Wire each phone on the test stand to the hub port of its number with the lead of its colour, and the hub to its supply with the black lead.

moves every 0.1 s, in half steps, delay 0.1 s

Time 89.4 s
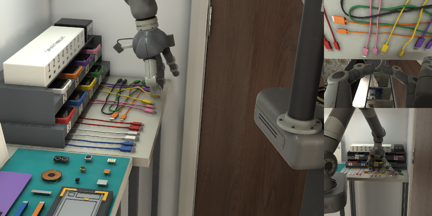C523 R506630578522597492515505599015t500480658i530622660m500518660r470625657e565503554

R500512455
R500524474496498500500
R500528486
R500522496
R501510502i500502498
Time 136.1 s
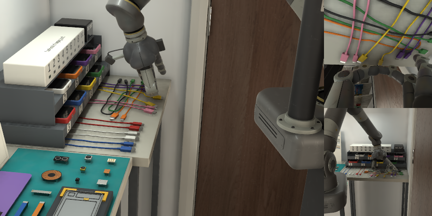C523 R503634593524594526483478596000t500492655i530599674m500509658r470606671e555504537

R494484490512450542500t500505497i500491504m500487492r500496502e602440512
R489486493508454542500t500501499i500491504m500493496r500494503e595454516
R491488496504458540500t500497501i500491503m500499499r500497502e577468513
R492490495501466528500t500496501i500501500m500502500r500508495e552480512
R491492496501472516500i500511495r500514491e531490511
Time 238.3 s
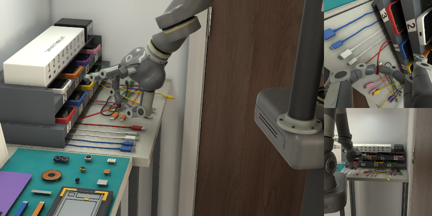C523 R481627546449584520431447549004t500484659i530607671m500512660r470603672e578491533

R486494474524416497500
R485496469529406494500t500512492i500504497m500481488r500498501
R484496467534404490500
R484496467536410489500
R485498469536418489500t500514491i500503498m500479486r500497501
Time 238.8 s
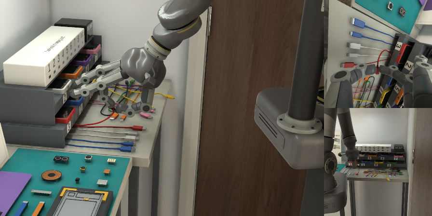C523 R477626537447585498420449468004t500484659i530607671m500512660r470602673e577491531

R486500478533428489500e479506478
R486502481531438485500i500503498m500478486r500497502e474508474
R484504482533446484500
R482504483535448485500t500515490i500502499m500477485r500497502
R480504487535450485500
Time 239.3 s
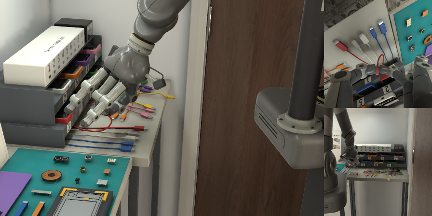C523 R474627531461592497455478413004t500484659i530607671m500511660r470598675e570494523

R478506490532454487500e467520447
R472510496524460485500e460524452
R473508498515470486500e463524467
R483504503506486494500e479514485
R496500500502496499500
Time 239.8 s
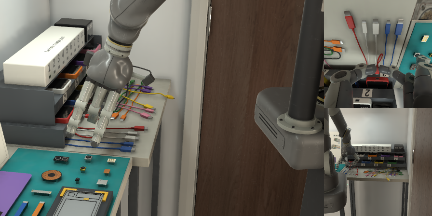C523 R467629530473596505490503401004t500484659i530609670m500512660r470596676e561499513

Rt500513491i500499501m500480487r500498500
Rt500510493i500498501m500485491r500497501
Rt500509494i500505496m500487492r500511494
Ri500505496r500514493
Ri500506496r500514492
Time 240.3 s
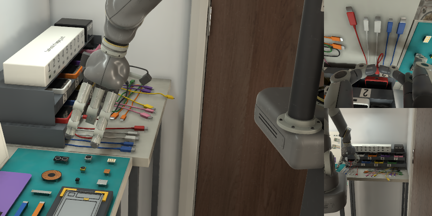C523 R467629530473596506490503401004t500484659i530606672m500512660r470599674e561499513

Ri500506496r500513491
Rr500513491
Ri500505496r500513491
Ri500505496r500510493
Ri500505496r500507494
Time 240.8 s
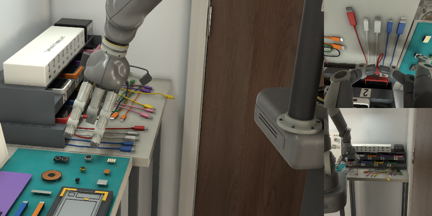C523 R467629530473596505490503401004t500484659i530611668m500512660r470621660e561499513

hold
hold
R489500505500494500500
R478500507500490500500e483510499
R478500507e484510493
R484498501e489508497
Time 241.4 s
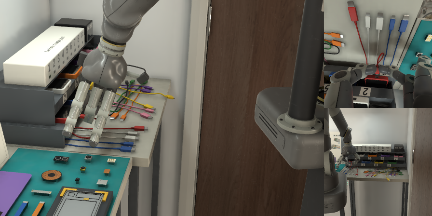C523 R464629531473596504495503400004t500484659i530613667m500512660r470624658e559501512

R491500501e493506500
R494500501499500503500
R494500499501502516500
R498500497505504530500
R501498497506506536500e532484483
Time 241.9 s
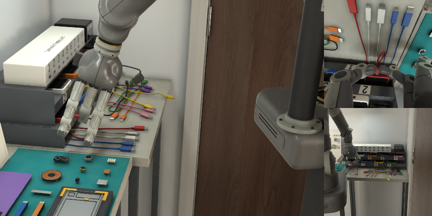C523 R462629531465594505493503400004t500484659i530613667m500512661r470624658e561499512

R501500497507508538500
R501502497510510539500
R502500499512510538500e506494520
R500502500512510538500
R500502500508508528500
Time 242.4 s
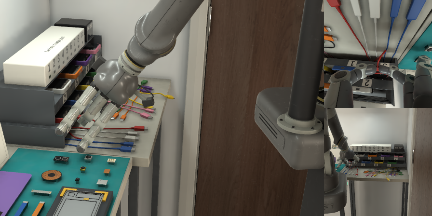C523 R462629530436575516484507402004t500484659i530613667m500512660r470624658e564497514

R499500498504504514500
hold
hold
hold
R496500500t500504498i500511491m500495498r500500499
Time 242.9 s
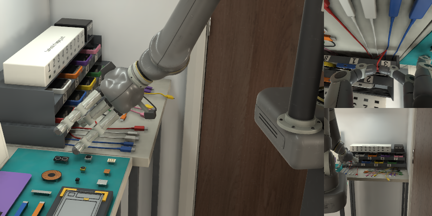C523 R462629530429568520480508402004t500484659i530613667m500512660r470624658e563498514

R492500503t500507496i500508494m500490495r500497503
R488498503t500511494i500503498m500484491r500494505e495502510
R483500503t500514492i500495504m500480487r500492506e493504511
R481500503t500515491i500492506m500477485r500491507e493504507
R479498501t500516490i500493505r500492506e492504503
